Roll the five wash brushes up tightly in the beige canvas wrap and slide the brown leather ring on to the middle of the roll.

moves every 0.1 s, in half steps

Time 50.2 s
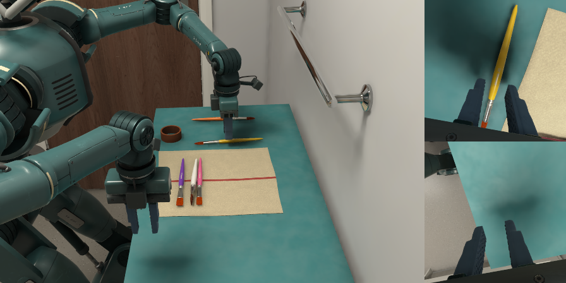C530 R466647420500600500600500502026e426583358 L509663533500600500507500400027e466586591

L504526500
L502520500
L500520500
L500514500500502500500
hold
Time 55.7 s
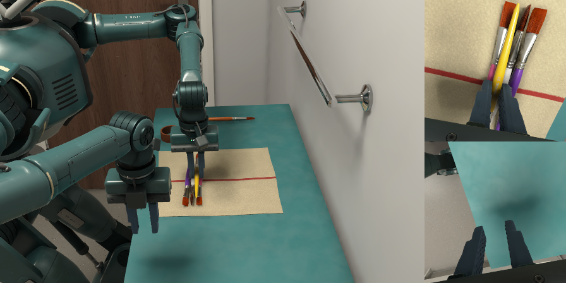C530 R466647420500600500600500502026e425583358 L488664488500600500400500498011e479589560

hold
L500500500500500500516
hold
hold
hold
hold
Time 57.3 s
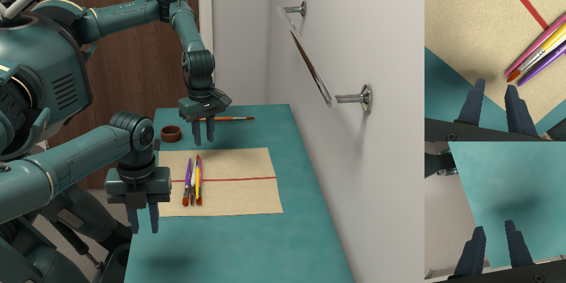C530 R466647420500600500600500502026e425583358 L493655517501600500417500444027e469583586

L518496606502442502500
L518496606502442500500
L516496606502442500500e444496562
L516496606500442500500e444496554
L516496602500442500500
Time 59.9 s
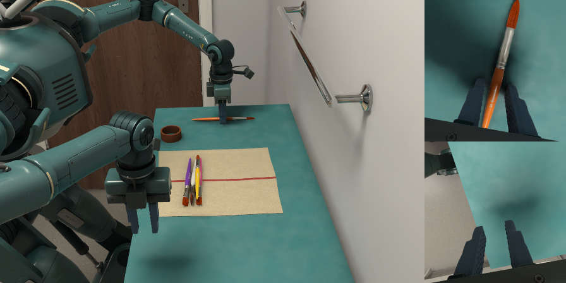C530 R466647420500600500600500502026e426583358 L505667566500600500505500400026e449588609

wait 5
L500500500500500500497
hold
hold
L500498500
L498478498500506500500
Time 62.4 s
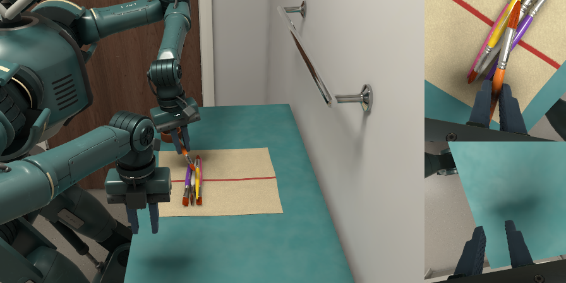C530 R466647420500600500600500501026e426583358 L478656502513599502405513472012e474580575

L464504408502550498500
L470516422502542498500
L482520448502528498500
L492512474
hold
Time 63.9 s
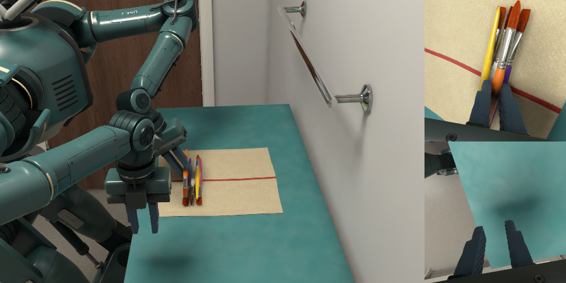C530 R466647420500600500600500501026e425584358 L483660488550587500413550499012e480581551

L510514502
L508516500
hold
L502504500
L500500500
hold
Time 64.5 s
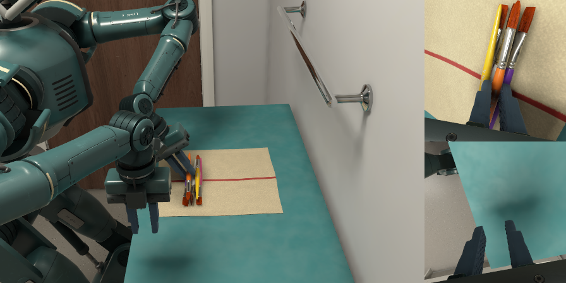C530 R466647420500600500600500502026e425584358 L484663488550586500414550499012e480582551

R500500500500500500504 L500500500500500500519
hold
hold
hold
hold
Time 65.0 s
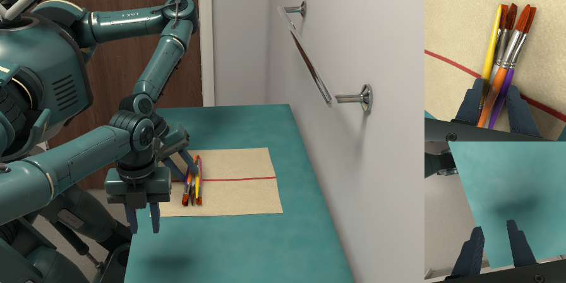C530 R466647420500600500600500502030e425584358 L484663488550586500414550499031e480582551

hold
R500502504 L498496502500500502500
R498508530 L492476510500500506500
R494514558502500500500e558480522 L484456522498500512500
R492518574504500500500e570478528 L470466544496500520500
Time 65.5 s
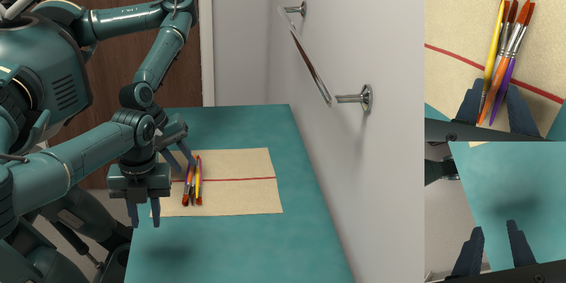C530 R466649428500600501600500501030e432582360 L482657491545589499411545498031e479579555

R492520574506500500500e570484534 L458490560496502528500
R492520574 L452504568496502532500
R492518574504500502500 L452504568496502532500
R492518574506500500500 L450504570496500532500e464498590
R492518572506500500500 L450504570498500534500
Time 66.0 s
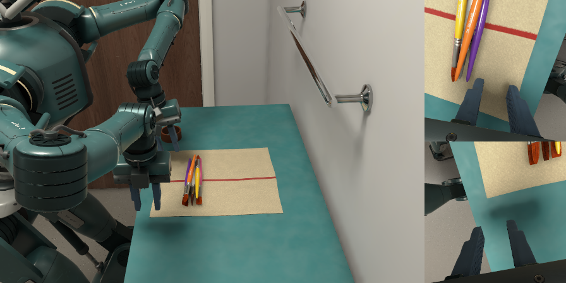C530 R464654447500600505600500501030e451579371 L469657509518598495402518498031e473578578

R490518574 L450504570498502534500
R492518568504500500500e560502560 L454504566496502532500
R494512542 L470502542498500520500
R498504516 L488500514500500508500
hold
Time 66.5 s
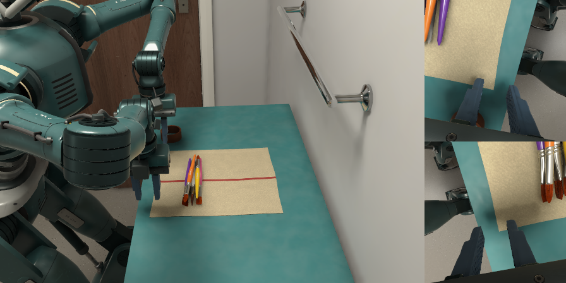C530 R462657458500600506600500501030e463580383 L461658519500600493400500499031e463579594

hold
R506524492 L504524504
R512546488 L508548504
R510546490 L508548502
R506528496502500500500 L504528502
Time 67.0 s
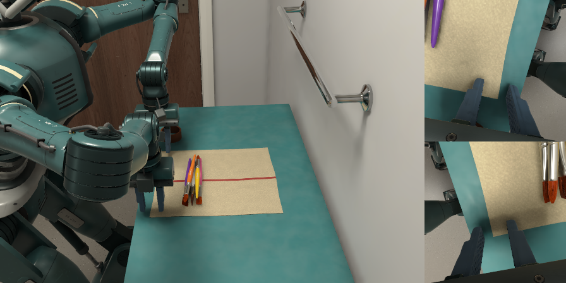C530 R464664457500600507600500501030e463584382 L462665519500600493400499499031e465583593

R502518498 L500518502
R500516498 L500516500
R500510500
R500504500 L500506500
hold
hold
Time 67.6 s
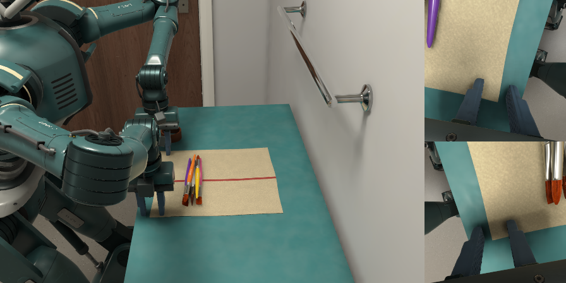C530 R464667456500600508600500501030e463586382 L462667520500600494400500499030e465585593

R502504500500500502470 L502506500498500500470
L504504500
R504504500 L504504500
R504504500 L504506500
R504504500 L504506500
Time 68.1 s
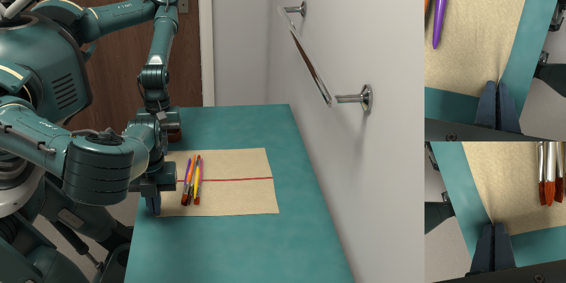C530 R465667456500600508600500501002e463586382 L463667519501600493400501499003e465585593

hold
R502506500 L504506500
hold
hold
hold
R514486500 L512486500
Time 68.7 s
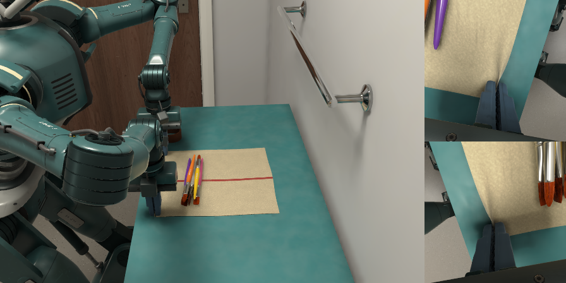C530 R465667456500600507600500501002e463586382 L464667519500600493400500499003e465585593

R526468500 L524468502500500502500
R540452500500500506500 L540452502500498508500e494466500
R550448500500500514500 L550448502502498514500
R564452500500500522500 L562452500500500522500
R570466500500498530500e520488526 L568464500500502530500
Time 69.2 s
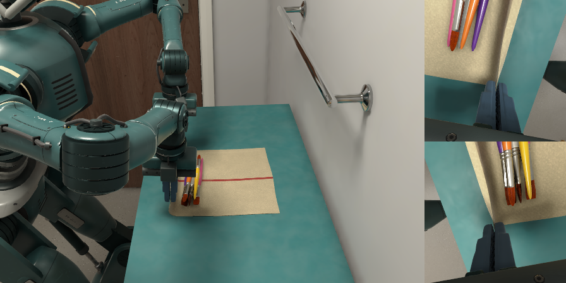C530 R476656456491599507600509501002e463581383 L474656520491599493400491498002e464579593

R574486500500498534500 L574484502500500536500
R570508500498500536500 L568508502500500538500
R548528500500500536500 L548528502498500534500
R528540500500500532500 L528540502498500530500
R512542498500500518500 L512542502500500518500
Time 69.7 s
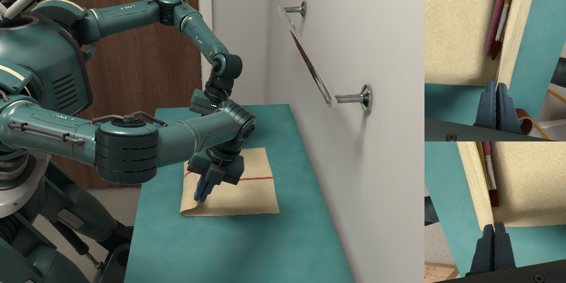C530 R491658457460591507592540502002e471587394 L489659520461592492408460499002e471586584

R504536498 L504536500
R500520498 L500520500
hold
hold
L500500502
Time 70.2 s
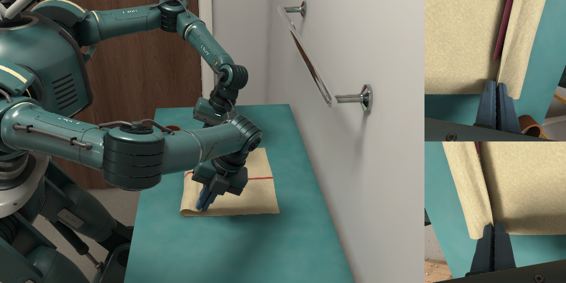C530 R491663457458590507591542502002e472590396 L489663520458591492409458498002e472589582

hold
hold
hold
R500500500500500500522 L500500500500500500522
hold
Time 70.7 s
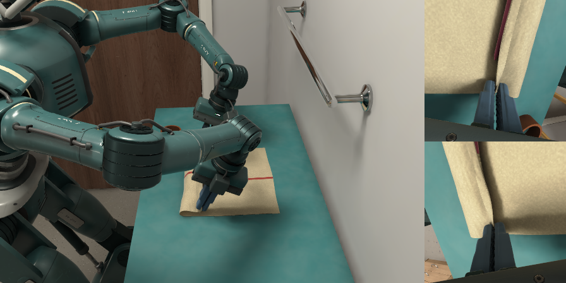C530 R491663457458590507591542502002e472590396 L489663520459591492409458498009e472589583

hold
hold
hold
hold
hold
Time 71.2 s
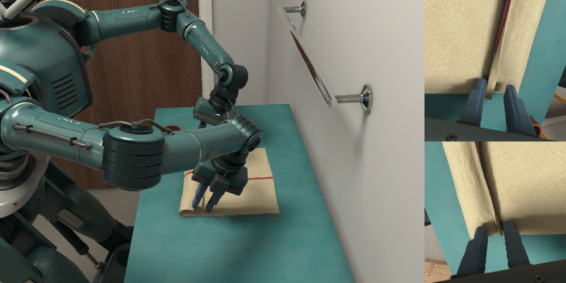C530 R491663457458590507591542502024e472590396 L489663520458591492409458498024e472589583

hold
R500498500 L500498500
R502488500498500494500 L502488500500500494500
R502476502498500484500 L502476500502500486500
R492468504500500476500 L492470500502500476500
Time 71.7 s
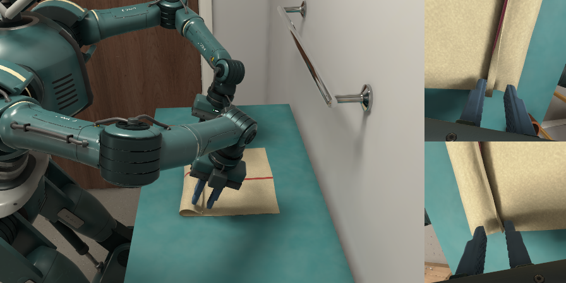C530 R491660457465593506594535501024e471587394 L489660520465593493407464498024e471587584

R478470504500500472500 L478470498500502470500
R466478504500500468500 L466478498500502468500e476460532
R458488506500500466500 L460490498500500466500
R454500504500500464500e478470476 L456500498500500464500
R458506502500500468500e482478480 L458504498500500468500
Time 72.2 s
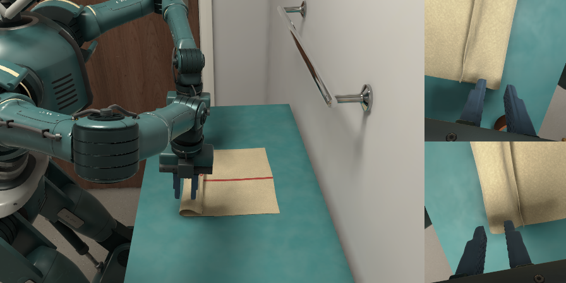C530 R482657458495600506600505502024e465579386 L480657520495600493400495499024e465578592

R474504502500500482500 L474504498500500482500
hold
R500500500500500500500
R500500500
hold
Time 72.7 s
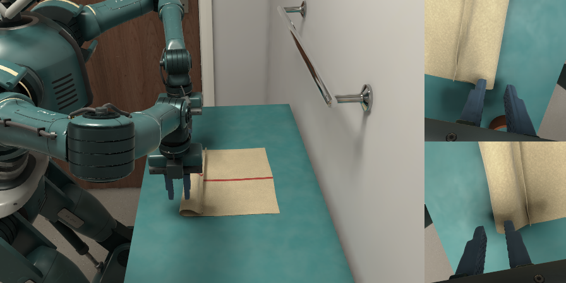C530 R480657458500600507600500502024e464578385 L478657519500600493400500499024e464577593

R500506498 L500506500500500500500
R500526494 L500526498
R500544488 L500544498
R500544490502500500500 L500542498
R498532494 L500530500
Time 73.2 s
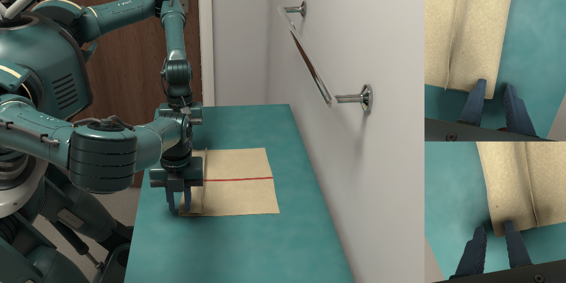C530 R479665456499600507600500502024e464582384 L478665519500600493400500499024e466581591

R498520498500500500500 L500520500
R500514500 L500516500
R500508500
hold
L500504500
R500504500 L500504500500500500500
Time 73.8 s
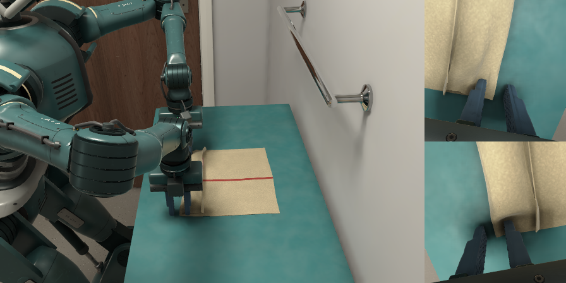C530 R479667456500600507600500502024e464584384 L478667519500600493400500499024e466583591

hold
hold
R502504500500500502476 L502504500500500500476
R502506500
R504506500 L504504500
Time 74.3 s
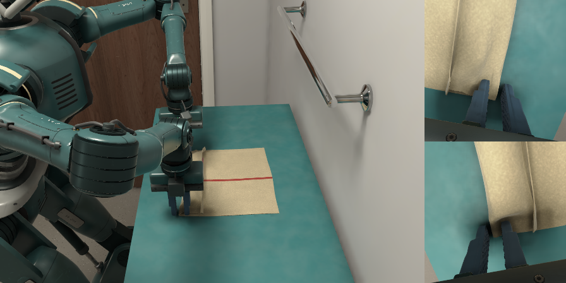C530 R480667456500600508600500501013e465584384 L478667519501600493400501498013e466583591

R502506498 L502504500
R504506498 L504504500
L506508502500500502500
R502506498
hold
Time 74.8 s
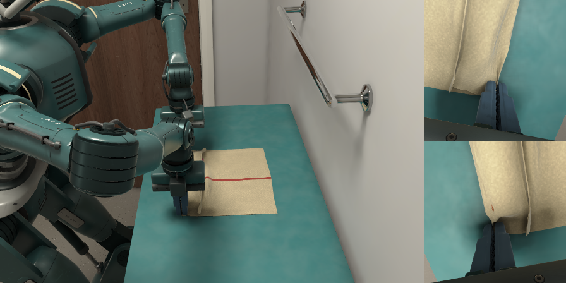C530 R480667456499600508600500502002e465584384 L479666519501600493400500499002e466583591

hold
R506494498 L502498500
R512482498 L508486500500500502500
R518474500500500508500 L514476502500500508500
R520470500500500514500 L520470502500500516500
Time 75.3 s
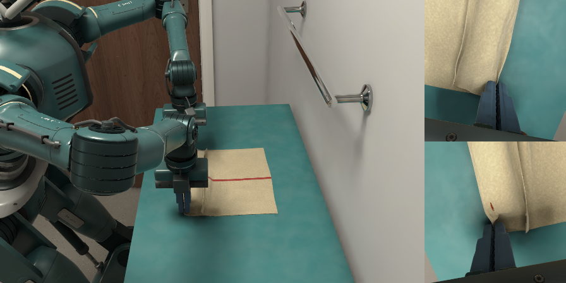C530 R483664456497600507600503502002e464583384 L480664519498600493400498499002e466582591

R528476500500500520500 L528474500500500520500
R536482500500500522500 L536480500500500522500
R542490500500500522500 L540488500500500522500
R544494500500500520500 L542496502500500522500
R542502500500500520500 L542504500500500520500
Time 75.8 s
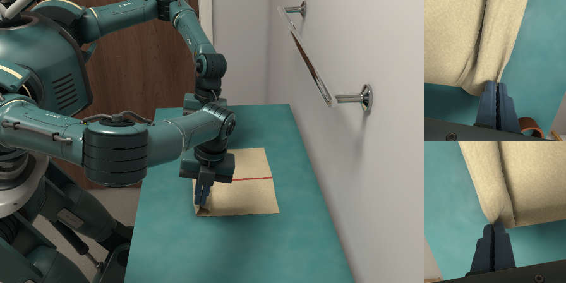C530 R492659456479597507598521502002e468583390 L490659519479598493402479499002e469582587

R540508500498500520500 L540508500498500518500e520516468
R534514500498500518500 L534512500500500518500e518514468
R528518500500500516500 L528516502500500518500
R522520498500500516500 L522520502500500516500
R516520500500500514500 L516518502500500514500
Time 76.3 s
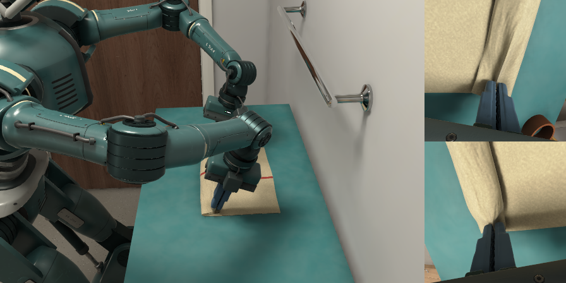C530 R500662456463593507593537501002e474589399 L498663519463593492407463499002e474588579

R508512500500500508500 L508512500
hold
hold
hold
hold
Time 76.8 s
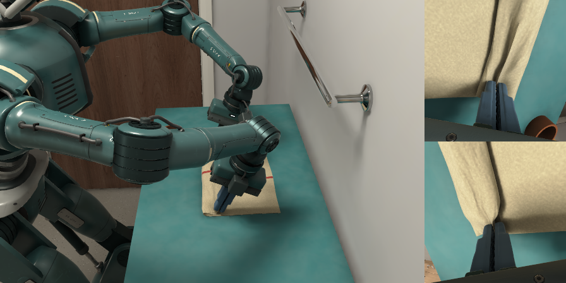C530 R501664457459591507591541501002e475591401 L499664519460591492408460499002e474589577

hold
R500502500500500502522 L500500502500500500522
hold
hold
hold
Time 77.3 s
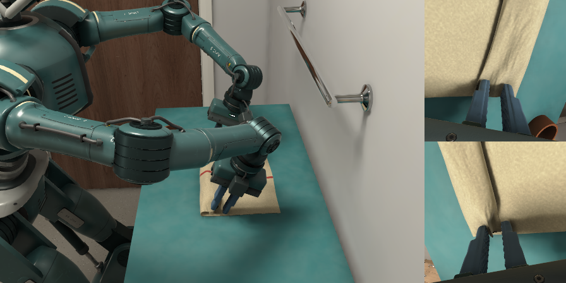C530 R501664457459591507591541501022e475591401 L499664520460591492408460499021e474589577

hold
R500500500
R500494500500500496500 L502494500500500498500
R502482500498500490500 L504484500500500492500
R498472502498500482500e490466480 L500472502500500484500
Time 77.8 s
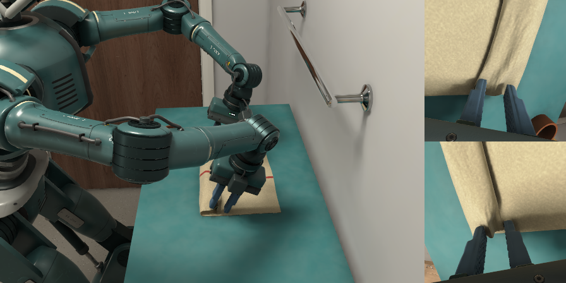C530 R501662456461592506592539501024e474590400 L500663520462592493408462499024e474588578

R488464506500500474500e484456470 L488466502500500476500
R474468508500500470500 L476468502502500470500
R466478508500500468500 L466480500502500466500
R462490506500500466500 L462492498500500466500
R460502504500500466500 L460502498500500466500
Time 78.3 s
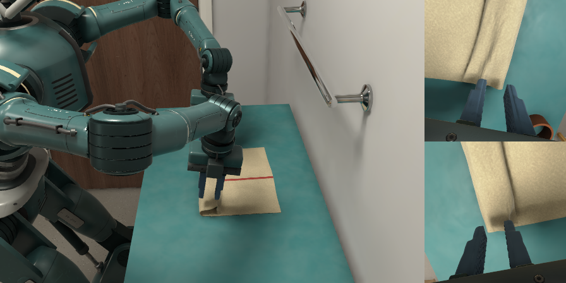C530 R495656458488599506599512501024e469580391 L493657520488599493401488499024e468579588

R468506502500500474500 L468504498500500474500
R484504502 L484504498e492488510
L498502500
R500500500 L502500500500500500500
L500500500
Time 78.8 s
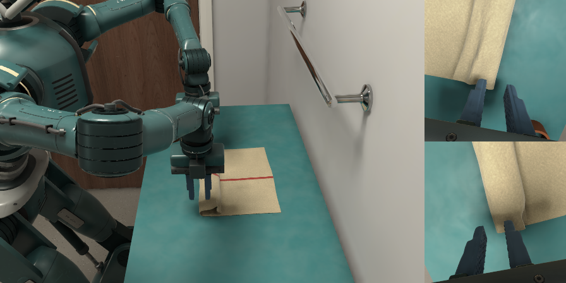C530 R491657458499600506600501501024e466578388 L489657520500600493400500499024e466577590

hold
R500512496 L500514500
R496536490502500498500 L500536500
R494546488 L498548498
R496536492 L498538498
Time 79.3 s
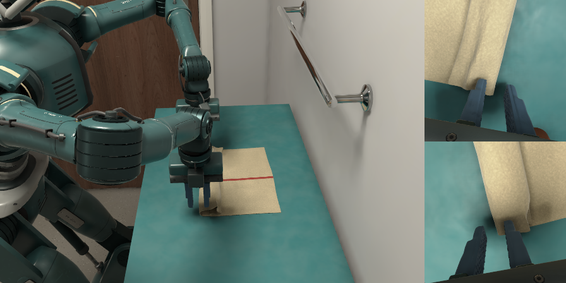C530 R490663457500600507600500501024e466581387 L489663519500600493400500498024e467580589

R500524496e504506506 L500526500
R500518500 L500518500
R500512500 L500512500
hold
hold
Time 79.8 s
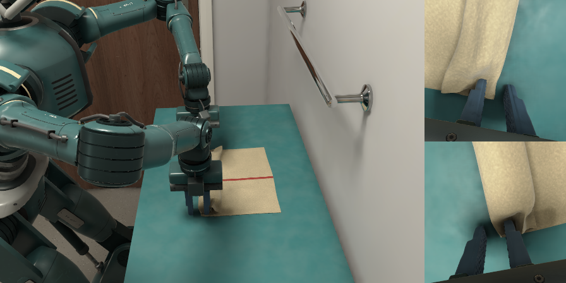C530 R490666456500600507600499501024e467582387 L489667519500600493400500498024e468582589

R500506500500500500476 L500508500500500500476
R502506500 L502510500
R504506500500500502500 L504510500
R506506500
R506506498 L502510502
